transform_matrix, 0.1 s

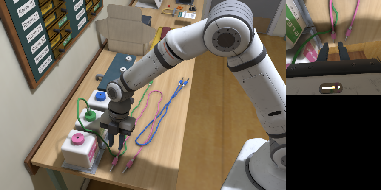R 540 217 90, -7 28 -96, -95 -30 -1, 26. Camera 173 573 825, 42 -59 -69, -81 -59 1
matrix: 0.288 -0.955 -0.075 0.540 -0.914 -0.297 0.278 0.217 -0.287 -0.012 -0.958 0.090; gripper: 0.026

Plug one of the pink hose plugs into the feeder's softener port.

matrix: 0.255 -0.962 -0.095 0.541 -0.906 -0.272 0.324 0.218 -0.338 0.003 -0.941 0.070
